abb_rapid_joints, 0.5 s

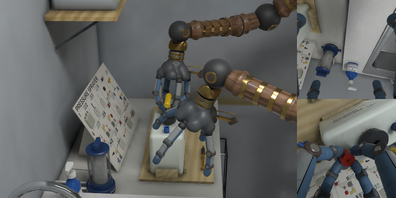R joints 3 45 -68 79 51 -81 15, 617 230 209, -2 32 -95, 67 71 22, 28, tips 0 -23 178, 25 0 179, 1 24 179, -23 1 179. L joints -49 -51 69 132 44 -81 -10, 402 543 268, 36 5 -93, -91 23 -35, 195, tips 0 110 179, 110 0 179, 0 -110 179, -110 0 179. Torso joints 637. Base. Camera -191 1672 1084, 47 -76 -45, -86 -52 -3
T_ROB_R: MoveAbsJ [3.0,45.1,-68.2,78.7,50.6,-80.6,15.0], vmax, fine, tool0;
T_ROB_R: g_MoveTo 27.8;
T_ROB_R: Set_thumb [0.0,-23.3,178.3];
T_ROB_R: Set_index [24.7,0.5,179.0];
T_ROB_R: Set_middle [0.6,24.1,178.9];
T_ROB_R: Set_ring [-23.0,0.6,178.6];
T_ROB_L: MoveAbsJ [-48.5,-50.6,69.1,132.0,43.9,-81.4,-9.8], vmax, fine, tool0;
T_ROB_L: g_MoveTo 195.4;
T_ROB_L: Set_thumb [0.0,109.8,178.8];
T_ROB_L: Set_index [109.8,0.0,178.8];
T_ROB_L: Set_middle [0.0,-109.8,178.8];
T_ROB_L: Set_ring [-109.8,0.0,178.8];
Set_torso [636.8];
Set_base [0.0,0.0,0.0];

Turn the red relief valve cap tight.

T_ROB_R: MoveAbsJ [-3.8,54.5,-70.4,62.6,68.0,-83.8,-31.1], vmax, fine, tool0;
T_ROB_R: g_MoveTo 32.7;
T_ROB_R: Set_thumb [0.0,-24.8,177.4];
T_ROB_R: Set_index [26.5,0.4,178.0];
T_ROB_R: Set_middle [0.7,26.0,177.9];
T_ROB_R: Set_ring [-25.2,0.4,178.4];
T_ROB_L: MoveAbsJ [-48.5,-50.6,69.2,132.0,43.9,-81.3,-9.8], vmax, fine, tool0;
T_ROB_L: Set_index [109.9,0.0,178.8];
T_ROB_L: Set_ring [-109.9,0.0,178.8];
Set_base [0.0,-0.1,0.0];
